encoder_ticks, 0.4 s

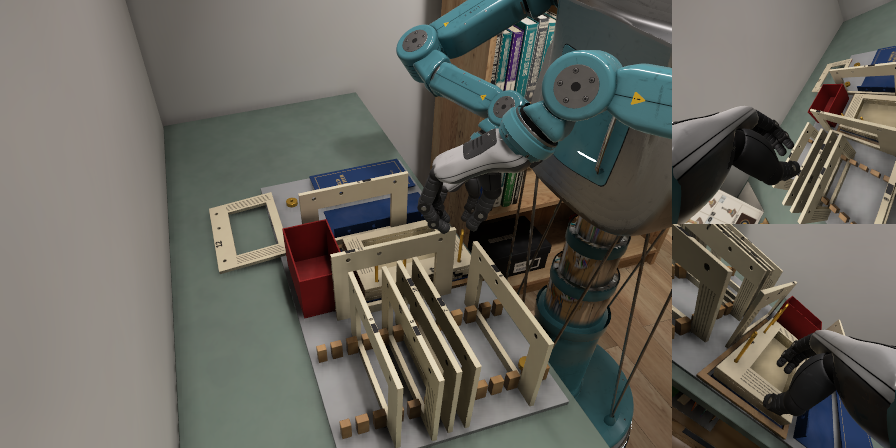R joints 63 21 -100 124 14 -97 105, 354 -15 93, 7 8 -99, 100 0 7, 45, tips 15 17 124, 24 77 125, 6 77 126. L joints 115 62 -104 115 82 -57 33, 482 230 312, 0 0 -100, -90 43 0, 19, tips 15 -30 124, 23 -64 125, 6 -64 125. Torso joints 399. Base. Camera 756 698 748, -18 -75 -64, -96 28 -5
2770,2282,908,3461,2212,947,3245,45,15,17,124,24,77,125,6,77,126,3355,2748,861,3361,2979,1394,2422,19,15,-30,124,23,-64,125,6,-64,125,399,0,0,2048

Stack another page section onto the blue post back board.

2864,2267,1033,3561,2376,824,3222,45,15,17,124,24,77,125,6,77,126,3355,2748,861,3361,2979,1394,2422,19,15,-30,124,23,-64,125,6,-64,125,399,0,0,2048
